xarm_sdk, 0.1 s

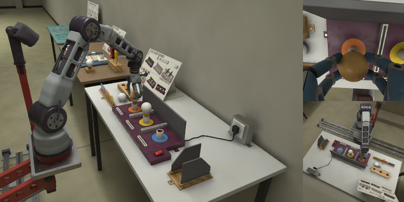R 814 234 134, 0 0 -100, 9 -100 0, 39, tips 19 -27 146, 18 28 146, -18 28 146, -18 -28 146. Camera 277 -1055 807, 40 79 -46, 90 -44 2
arm.set_servo_cartesian([814.2, 233.6, 133.7, -179.9, 0.2, 5.4])
arm.set_gripper_position(265)
arm.move_thumb(19.2, -27.2, 145.8)
arm.move_index(18.4, 28.2, 146.1)
arm.move_middle(-18.4, 27.8, 145.9)
arm.move_ring(-18.4, -27.8, 145.9)

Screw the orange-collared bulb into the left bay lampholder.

arm.set_servo_cartesian([814.0, 234.0, 134.7, -180.2, -0.2, -23.1])
arm.set_gripper_position(166)
arm.move_thumb(18.8, -12.2, 141.3)
arm.move_index(18.4, 4.6, 138.5)
arm.move_middle(-18.4, 6.3, 139.0)
arm.move_ring(-18.4, -4.9, 138.8)
